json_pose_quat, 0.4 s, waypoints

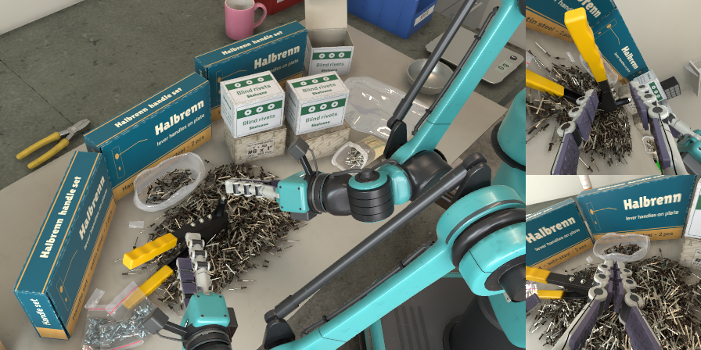R 641 -29 119, 82 -41 -40, -56 -71 -42, 2. L 717 110 101, 24 -96 -13, -30 -20 93, 48. Camera 631 619 870, -4 -67 -74, -100 1 4
{"right": {"position": [0.641, -0.029, 0.119], "rotation": [0.001, -0.746, 0.379, -0.548], "gripper": 0.002}, "left": {"position": [0.717, 0.110, 0.101], "rotation": [0.631, 0.751, -0.039, 0.190], "gripper": 0.048}}

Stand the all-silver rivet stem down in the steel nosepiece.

{"right": {"position": [0.643, -0.028, 0.116], "gripper": 0.000}, "left": {"rotation": [0.630, 0.751, -0.032, 0.193]}}
